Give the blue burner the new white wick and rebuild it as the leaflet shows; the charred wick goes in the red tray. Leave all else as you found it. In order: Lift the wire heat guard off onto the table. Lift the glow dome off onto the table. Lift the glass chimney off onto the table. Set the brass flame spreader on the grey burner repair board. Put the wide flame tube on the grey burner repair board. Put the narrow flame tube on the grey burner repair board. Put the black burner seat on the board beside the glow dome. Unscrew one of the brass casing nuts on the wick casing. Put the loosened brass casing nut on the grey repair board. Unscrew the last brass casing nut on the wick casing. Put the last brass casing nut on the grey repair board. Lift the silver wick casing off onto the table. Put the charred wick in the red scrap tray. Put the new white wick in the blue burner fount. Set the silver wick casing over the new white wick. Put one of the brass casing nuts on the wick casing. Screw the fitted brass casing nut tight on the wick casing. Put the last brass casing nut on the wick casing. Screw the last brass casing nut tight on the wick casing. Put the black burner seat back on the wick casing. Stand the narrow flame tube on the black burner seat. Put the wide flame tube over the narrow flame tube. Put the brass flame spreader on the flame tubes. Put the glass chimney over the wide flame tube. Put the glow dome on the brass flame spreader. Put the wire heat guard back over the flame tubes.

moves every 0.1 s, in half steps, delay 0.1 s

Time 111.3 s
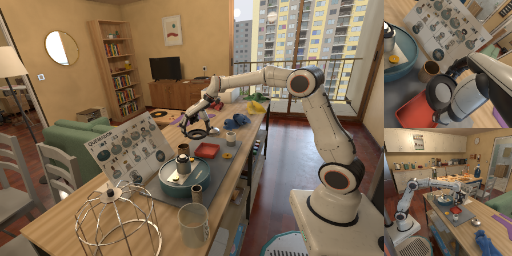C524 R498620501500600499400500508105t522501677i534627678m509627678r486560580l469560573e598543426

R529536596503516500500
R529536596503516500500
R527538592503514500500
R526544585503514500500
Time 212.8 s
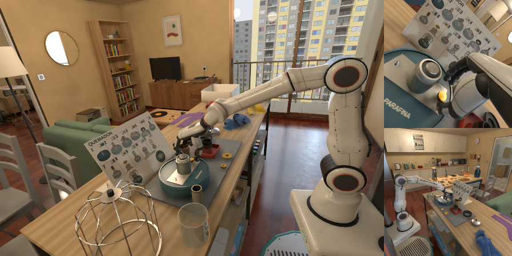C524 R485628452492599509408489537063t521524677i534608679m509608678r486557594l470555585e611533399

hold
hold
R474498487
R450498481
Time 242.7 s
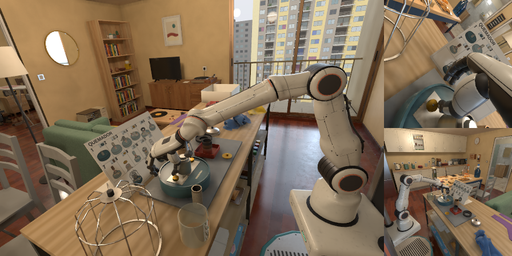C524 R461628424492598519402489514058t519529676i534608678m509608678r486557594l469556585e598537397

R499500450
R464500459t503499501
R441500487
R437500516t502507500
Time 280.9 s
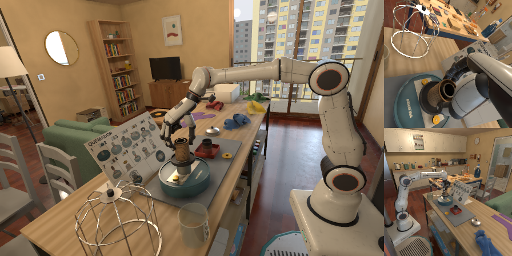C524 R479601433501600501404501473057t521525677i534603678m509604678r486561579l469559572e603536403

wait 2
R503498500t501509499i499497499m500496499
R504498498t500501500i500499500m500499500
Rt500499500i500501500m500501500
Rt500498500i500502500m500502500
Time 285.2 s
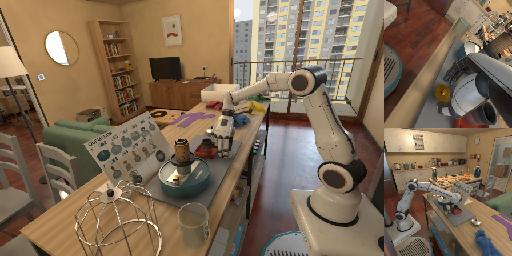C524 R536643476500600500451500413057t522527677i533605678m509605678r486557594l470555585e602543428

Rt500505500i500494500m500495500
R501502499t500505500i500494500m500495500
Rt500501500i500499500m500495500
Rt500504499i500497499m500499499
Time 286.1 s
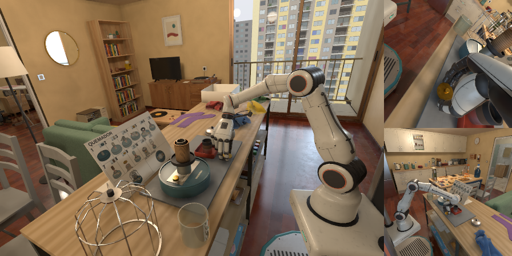C524 R536645476500600500451500413046t521532677i534599678m509599678r486557589l470555581e601543429

Rr500501496
R501498499r500501496l500501497
R501484499r499501496l500501497
R498464496
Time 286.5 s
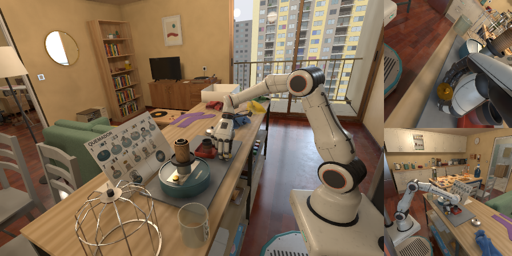C524 R536645476500600500451500413046t521531677i534599678m509599678r486558584l470557576e602543428

R487442488500506500500r499501497l500501497
R470430476500512500500
R456422465500518500500
R448422459500522500500r500502499l500501499
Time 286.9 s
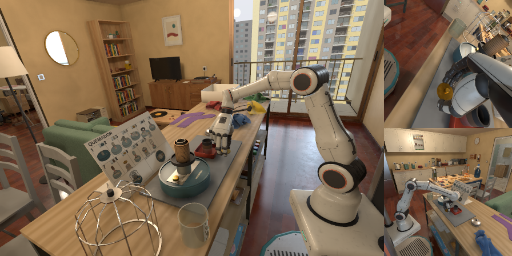C524 R531633473500600500446500416046t521531677i534599678m509599678r486558581l469558573e604540422

R442422453500522500500
R441420452500524503500
R441422455500524503500r500502499
R441422455500524503500
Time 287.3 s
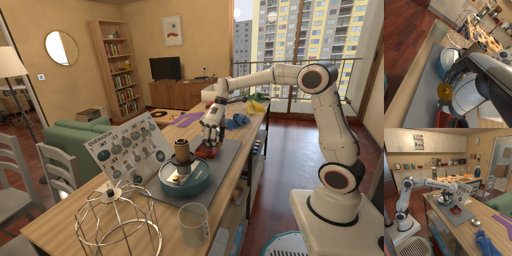C524 R520618465501600500434501425046t521531677i534599678m509599678r486560580l469559572e605538416

R440424453500524503500
R441424452500524503500
R439426451500526503500
R437428451500526503500
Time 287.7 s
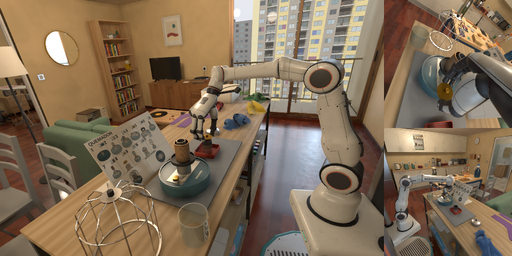C524 R505599453501600500420501440046t521531677i534599678m509599678r486561579l469559572e606536409

R435432449500526503500
R432436450502528504500
R431442445502528504500
R432454447500526503500
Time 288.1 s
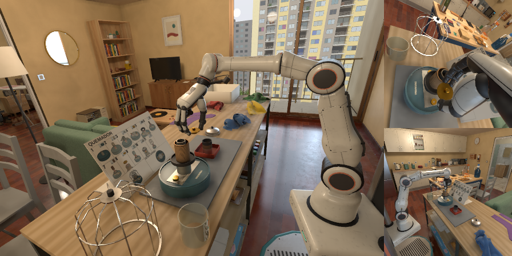C524 R492587444501600500410501456046t521531677i534599678m509599678r486561579l469559572e604536407

R443476456500522503500
R460498469502516504500
R481518485502510504500
R497526497
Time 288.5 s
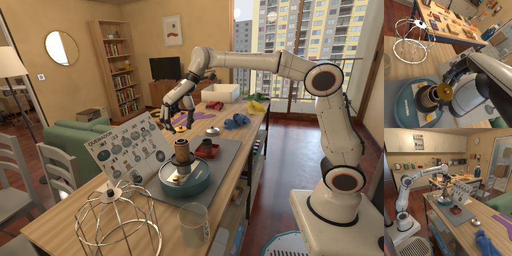C524 R480581434501600500404501471046t521531677i534599678m509599678r486561579l469559572e601536405

R503520503
hold
hold
hold
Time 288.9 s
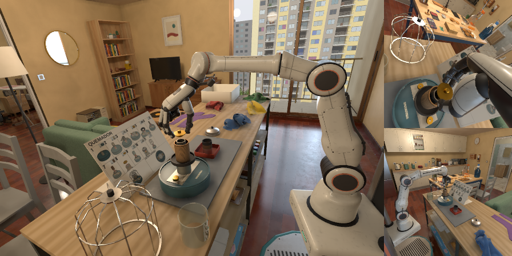C524 R479585434500600500404500473046t521531677i534599678m509599678r486561579l469559572e602536404

R503512500
R504524498
R504526498
R503518500
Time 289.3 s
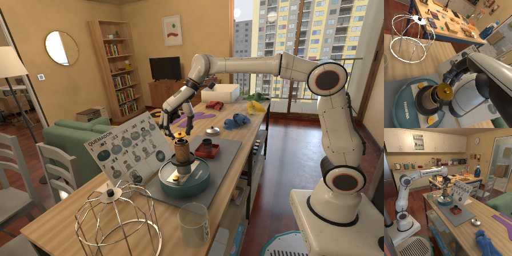C524 R479588434500600500404500473046t521531677i534599678m509599678r486561579l469559572e602536404

R503512500
R503510500
R503508500
R501508501
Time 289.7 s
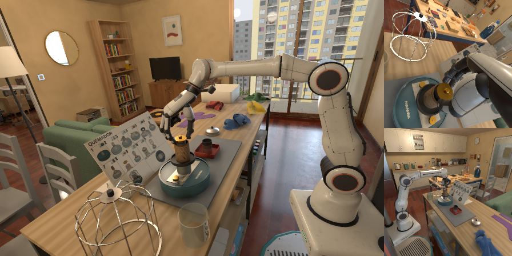C524 R479592434500600500404500473046t521531677i534599678m509599678r486561579l469559572e603536403

R501508501
R503508500t502515497
hold
hold
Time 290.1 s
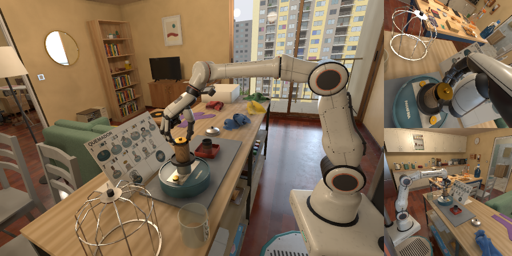C524 R479594434500600500404500473046t521532677i534599678m509599678r486561579l469559572e603536403

hold
Rt501507499i499496499m500496499
R504498498t499500500i500499500m500499500
Rt500499500i500501500m500501500
Rt500499500i500502500m500502500
Rt500499500i500502500m500502500
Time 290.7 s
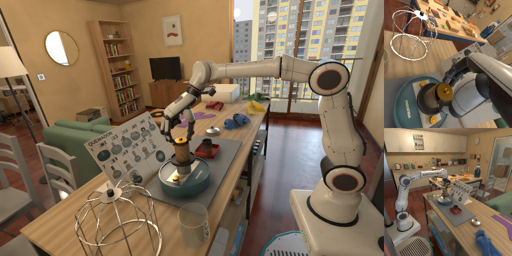C524 R479594434500600500404500473050t521529677i534601678m509601678r486561579l469559572e603536403

R501494499t500498500i500503500m500503500
R501478499t500492500i500509500m500508500r500497504l501498504
R503460500t500487500i500513500m500513500r500498504
R503448500t500485500i500516500m500516500r500497509l501497508
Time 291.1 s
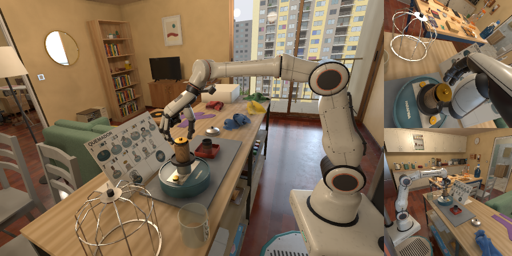C524 R479590433500600500404500473067t521521677i534610678m509610678r486559583l469557575e603536403

R501448496500502500500t500484500i500516500m500517500r500499506
R505468477500508500500t500484500i500516500m500517500
R508496453500514500500t500483500i500516500m500516500r500500503l500500503
R513524429500522500500t500487500i500513500m500513500
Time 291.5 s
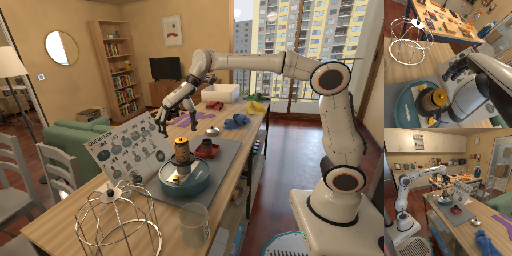C524 R480583430500600500403500477106t521503677i534630678m509630678r486558589l470555581e604535403

R514540416500528500500r500500503l501500503
R516546414500528500500r500500503l501500502
R514546421501524501500r500499502
R513546426501524501500
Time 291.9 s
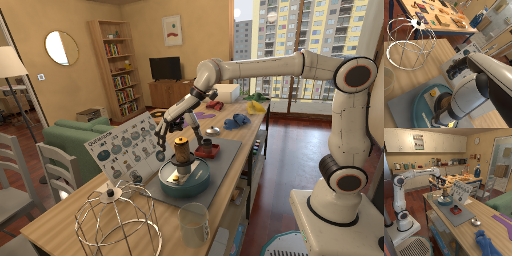C524 R482592413500600500400500497126t521493677i534640678m509640678r486558593l470555585e614533396

R513544426500524500500
R512544424500524500500
R510544426500524500500
R512546427499524501500
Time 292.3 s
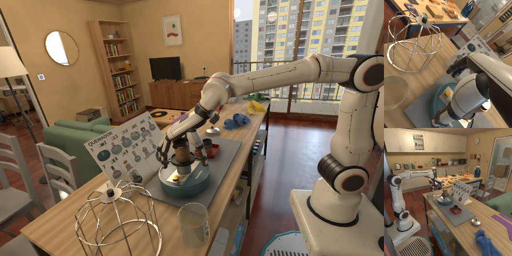C524 R485603395500600500402500518126t521493677i534640678m509640678r486557594l470555585e621532392

R513546426499524501500
R512546424500524500500
R512546424500524500500
R512546427500522500500
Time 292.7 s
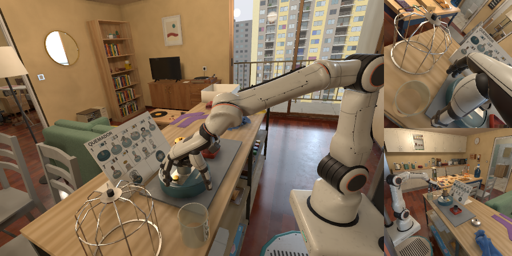C524 R487613380500600501406500533126t521493677i534640678m509640678r486557594l470555585e621532392

R511542431500522500500
R510534444499518499500
R507524463499512499500
R505510483
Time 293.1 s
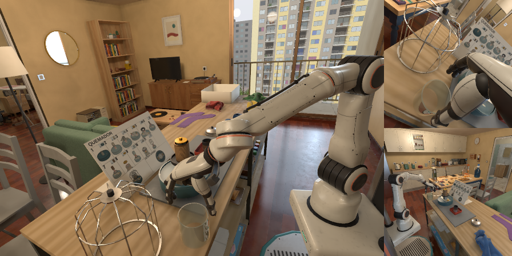C524 R488621366500600501412499548126t521493677i534640678m509640678r486557594l470555585e615533388

hold
hold
hold
hold
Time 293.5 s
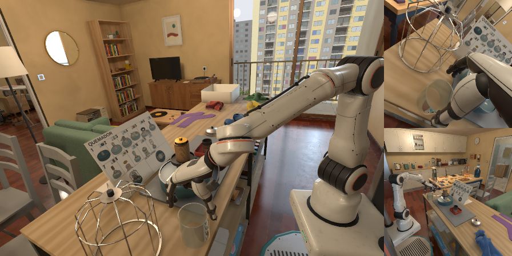C524 R489622365500600501412500548126t521493677i534640678m509640678r486557594l470555585e614533388

hold
R500500503
hold
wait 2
R504510501t500504500i500496500m500496500
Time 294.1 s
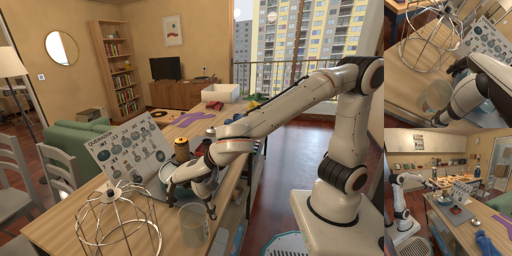C524 R488622365500600500412500548126t521493677i534640678m509640678r486557594l470555585e614533388

R504524501
R503536500i500497500m500496500
R503540500t500503500i500497500m500496500
R503538500499500501500m500496500
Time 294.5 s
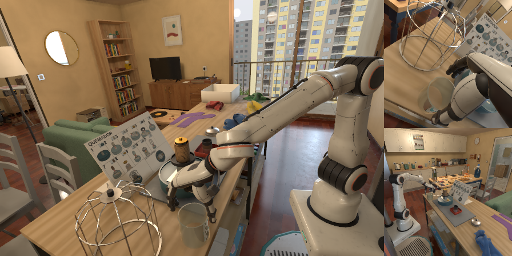C524 R489628365500600500412500548118t521497677i534635679m509636678r486557594l470555585e612533387

R501528501t500503500i500497500m500496500
R501512501t500503500i500497500m500496500
R503502503i500497500m500495500
Rt500502500i500497500m500495500
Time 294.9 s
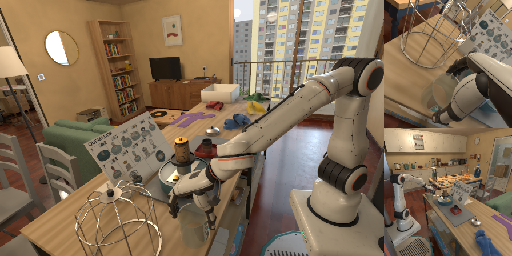C524 R489633365500600500412500548108t521501677i534631678m509630678r486557594l470555585e612533387

Rt500502500i500497500m500495500
Ri500497500m500495500
Rt500502500i500497500m500495500
Ri500497500m500500499
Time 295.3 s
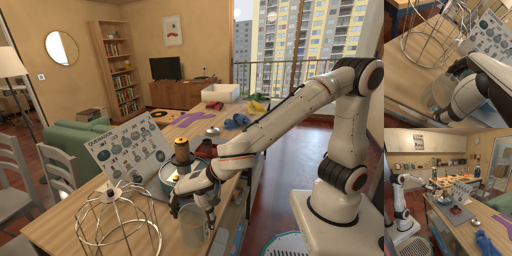C524 R489633365500600500412500548100t521504677i534627678m509624678r486557594l470555585e612533387

Rt500502499i500497499
Ri500497500
Rt500497500i500495500
Rt500502500i500499500
Rt500509500i500497500m500497500r500500499l500500499
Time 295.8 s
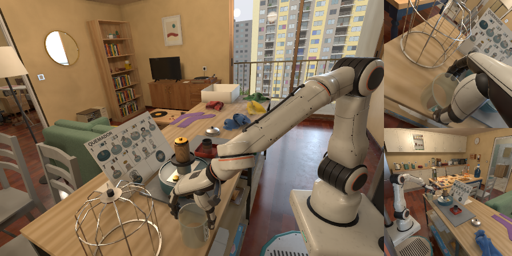C524 R489633365500600500412500548099t521503677i534623678m509624677r486557594l470555585e612533387

R501498501t501515500i500495500m500494500r500500496l501500496
Rt501516500i499491500m500492500r500500496
Rr500500496l501501496
Rt500516500i499490500m500492499r500500496l501501496
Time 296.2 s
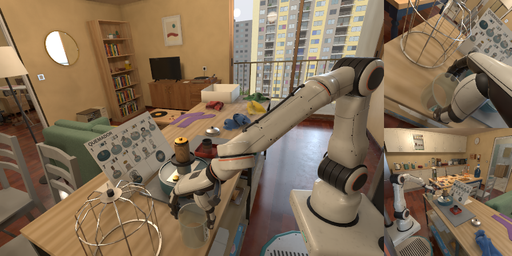C524 R489633365500600500412500548095t522507676i534623678m509623678r486557589l470556580e612533387

Rr500500496
Rr500501496l500501497
Rt501517500r499501496l500501497
R501494501
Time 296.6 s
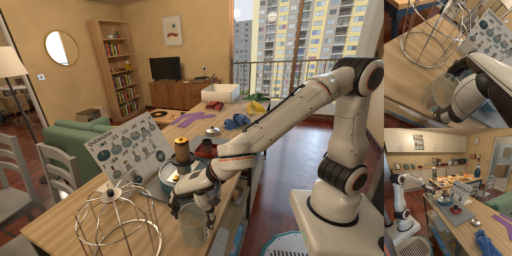C524 R489633365500600500412500548094t521506676i534622678m509622678r486557584l470557576e612533387

R501480501r499501497l500501497
R500460506
R498436523500494500500
R495420541500488500500r500502498l500501499
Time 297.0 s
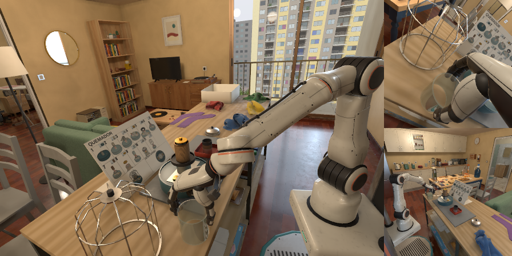C524 R489626367500600500412500547094t521506676i534622678m509622678r486558581l469558573e614533388

R492410557500482500500
R492410566500478500500
R492410571500478500500r500502499
R492410574500478500500
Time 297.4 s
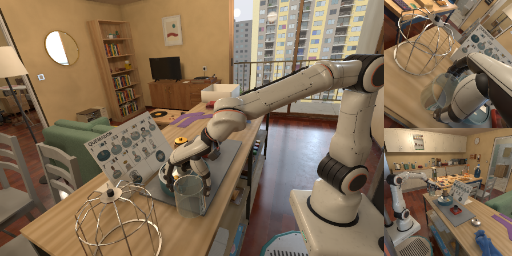C524 R487607380500600500405500533094t521507676i534622678m509622678r486560579l469559572e621532392

R491414573500478500500
R490412574500478500500
R490412574500476500500
R491414573501476501500
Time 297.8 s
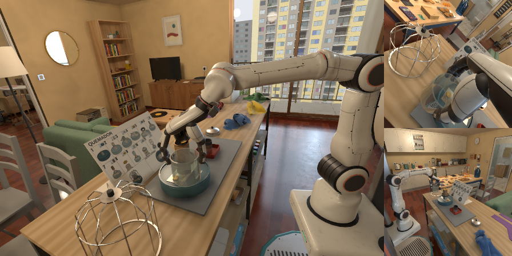C524 R484588396500600499401500515094t521507676i534622678m509622678r486561579l469559572e621532393

R491416575501476501500
R490420577500476500500
R489432581500476500500
R490446585500474500500
